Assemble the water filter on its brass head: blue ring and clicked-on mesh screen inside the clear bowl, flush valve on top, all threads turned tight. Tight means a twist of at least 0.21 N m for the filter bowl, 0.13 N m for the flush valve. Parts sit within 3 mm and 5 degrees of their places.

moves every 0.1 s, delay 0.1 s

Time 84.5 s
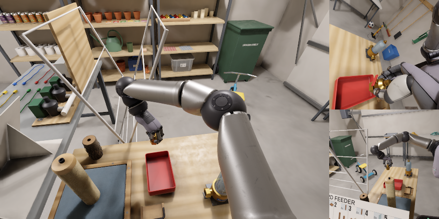C541 R491607337499600499577500436018t513523604i520554605m504554605r492536547e532552310

Rt502526490i498487496
Rm501486494
hold
B497498496
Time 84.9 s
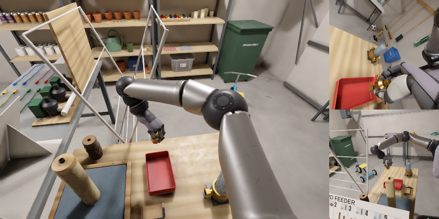C541 R492607337500600500579500438018t513523604i519554605m504554605r492536547e532552310

Rt502524491i499488496m499487494 B489493483
Rt502523492i499489496m499488495 B478485465
Rt502522493 B467479449
Rt502521493i498490497m499489495 B460474438
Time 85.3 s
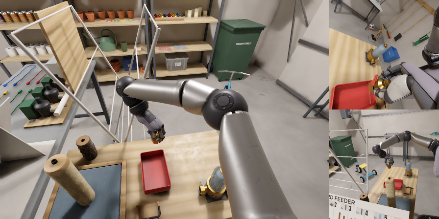C541 R492607336500600500579500438018t513523604i521554605m506554606r492536547e538551306

Rt502520493 B457473433
Ri498491497 B458473435
B463477443
Rt502522492i498490496 B472482456
